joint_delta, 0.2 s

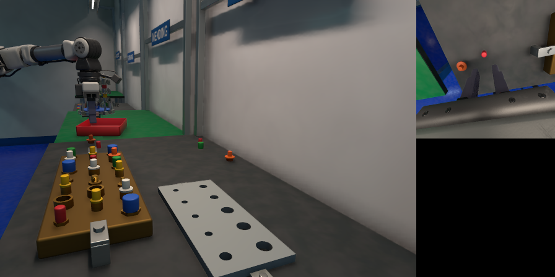R joints -93 99 73 135 72 95 138, 537 130 102, 1 0 -100, -4 -100 0, 27. Torso joints 584. Base. Camera 473 -845 256, 44 87 -23, 89 -45 3

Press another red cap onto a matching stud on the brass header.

R512481548499547481504500
